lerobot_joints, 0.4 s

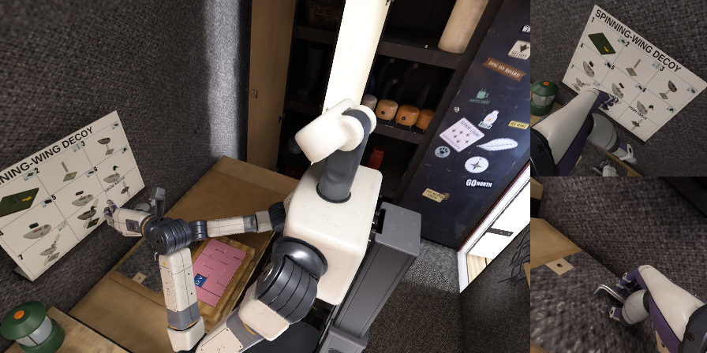R joints 24 1 -39 70 -18 -38 45, 640 14 807, 32 10 -94, 93 15 34, 25, tips 15 26 124, 21 66 125, 4 67 125, -12 63 122, -28 67 109. L joints 26 21 -14 135 13 -79 96, 560 135 1221, 60 -72 -36, -77 -64 -3, 96, tips 15 12 123, 21 -106 124, 4 -106 125, -13 -107 122, -28 -104 102. Torso joints 791. Base. Camera 16 535 1841, 27 -71 -65, -91 -41 7
{"right_j1.pos": 23.6, "right_j2.pos": 1.2, "right_j3.pos": -39.4, "right_j4.pos": 69.6, "right_j5.pos": -18.0, "right_j6.pos": -38.5, "right_j7.pos": 44.6, "right_grip.pos": 26, "right_thumb_x.pos": 15.2, "right_thumb_y.pos": 26.5, "right_thumb_z.pos": 124.2, "right_index_x.pos": 21.0, "right_index_y.pos": 66.4, "right_index_z.pos": 125.1, "right_middle_x.pos": 4.1, "right_middle_y.pos": 66.8, "right_middle_z.pos": 124.8, "right_ring_x.pos": -12.4, "right_ring_y.pos": 63.4, "right_ring_z.pos": 122.1, "right_little_x.pos": -28.0, "right_little_y.pos": 66.9, "right_little_z.pos": 109.4, "left_j1.pos": 25.9, "left_j2.pos": 21.1, "left_j3.pos": -13.9, "left_j4.pos": 135.1, "left_j5.pos": 13.1, "left_j6.pos": -79.3, "left_j7.pos": 95.9, "left_grip.pos": 100, "left_thumb_x.pos": 15.0, "left_thumb_y.pos": 12.0, "left_thumb_z.pos": 123.1, "left_index_x.pos": 21.1, "left_index_y.pos": -105.6, "left_index_z.pos": 124.2, "left_middle_x.pos": 4.0, "left_middle_y.pos": -106.2, "left_middle_z.pos": 125.3, "left_ring_x.pos": -12.6, "left_ring_y.pos": -106.9, "left_ring_z.pos": 121.5, "left_little_x.pos": -28.2, "left_little_y.pos": -104.4, "left_little_z.pos": 102.2, "t1.pos": 790.9, "forward.pos": 0.0, "left.pos": 0.0, "turn_left.pos": 0.0}

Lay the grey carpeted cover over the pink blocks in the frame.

{"right_j1.pos": 23.8, "right_j2.pos": 0.9, "right_j3.pos": -39.2, "right_j4.pos": 68.9, "right_j5.pos": -18.3, "right_j6.pos": -38.0, "right_j7.pos": 44.9, "right_grip.pos": 13, "right_thumb_x.pos": 15.3, "right_thumb_y.pos": 33.1, "right_thumb_z.pos": 124.3, "right_index_x.pos": 21.0, "right_index_y.pos": 59.9, "right_index_z.pos": 125.1, "right_middle_x.pos": 4.2, "right_middle_y.pos": 60.2, "right_middle_z.pos": 124.8, "right_ring_x.pos": -12.4, "right_ring_y.pos": 55.5, "right_ring_z.pos": 121.9, "right_little_x.pos": -27.1, "right_little_y.pos": 56.8, "right_little_z.pos": 109.4, "left_j1.pos": 25.9, "left_j2.pos": 21.1, "left_j3.pos": -13.9, "left_j4.pos": 135.1, "left_j5.pos": 13.2, "left_j6.pos": -79.3, "left_j7.pos": 95.8, "left_grip.pos": 100, "left_thumb_x.pos": 15.0, "left_thumb_y.pos": 12.0, "left_thumb_z.pos": 123.1, "left_index_x.pos": 21.1, "left_index_y.pos": -105.6, "left_index_z.pos": 124.2, "left_middle_x.pos": 4.0, "left_middle_y.pos": -106.2, "left_middle_z.pos": 125.3, "left_ring_x.pos": -12.6, "left_ring_y.pos": -106.9, "left_ring_z.pos": 121.5, "left_little_x.pos": -28.2, "left_little_y.pos": -104.4, "left_little_z.pos": 102.2, "t1.pos": 790.9, "forward.pos": 0.0, "left.pos": -0.1, "turn_left.pos": 0.0}
